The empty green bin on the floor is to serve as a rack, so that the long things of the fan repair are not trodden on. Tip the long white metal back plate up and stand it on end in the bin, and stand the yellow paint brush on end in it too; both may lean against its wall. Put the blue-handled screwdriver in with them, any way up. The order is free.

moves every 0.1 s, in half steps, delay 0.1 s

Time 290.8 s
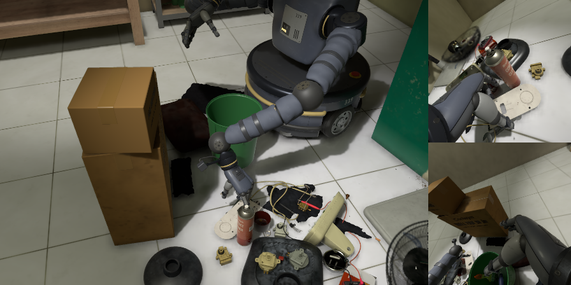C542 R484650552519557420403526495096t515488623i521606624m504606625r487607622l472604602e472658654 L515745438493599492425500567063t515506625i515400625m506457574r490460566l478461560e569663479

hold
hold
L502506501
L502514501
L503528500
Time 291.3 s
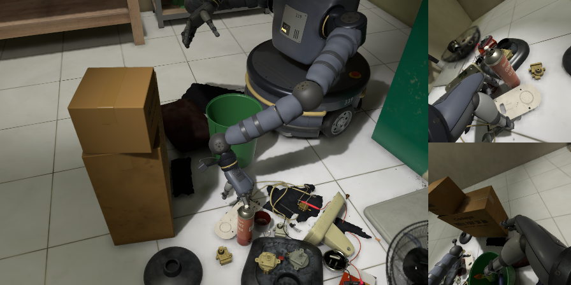C542 R484650552519557420403526495096t515488623i521606624m504606625r487607622l472604602e472658654 L515747438493599492425500567063t515506625i515400625m506457574r490460566l478461560e569664479

L501536498
L503542500
L503540500499500502500
L504536498
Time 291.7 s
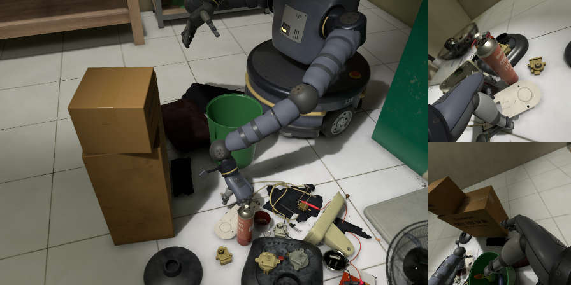C542 R484650552519557420403526495096t515488623i521606624m504606625r487607622l472604602e472658654 L516755438493599492425500567063t515506625i515400625m506457574r490460566l478461560e567669483

L500532500
L500526500
L500520500
L501514498
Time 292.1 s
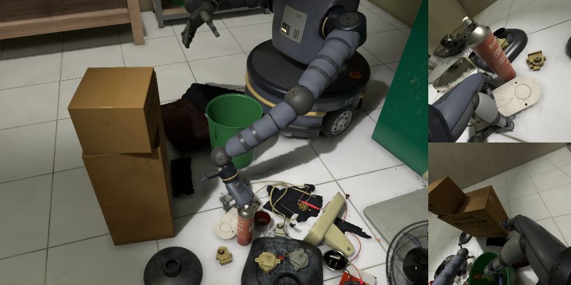C542 R484650552519557420403526495096t515488623i521606624m504606625r487607622l472604602e472658654 L516761438493599492425500567063t515506625i515400625m506457574r490460566l478461560e565674487

L500510500
L500504500
hold
hold
